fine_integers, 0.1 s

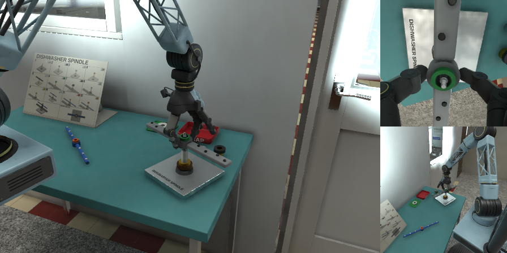R 568 -230 147, 0 0 -100, 99 -17 0, 45, tips 0 -36 176, 30 107 170, 0 33 178, -30 107 170. Camera -197 -794 669, 73 52 -45, 58 -81 1
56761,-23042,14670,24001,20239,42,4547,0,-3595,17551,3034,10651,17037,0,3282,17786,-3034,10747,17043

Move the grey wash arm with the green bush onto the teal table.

56803,-23037,18159,24040,20259,36,3069,0,-1550,16976,3034,9895,17494,0,369,16808,-3034,10426,17219
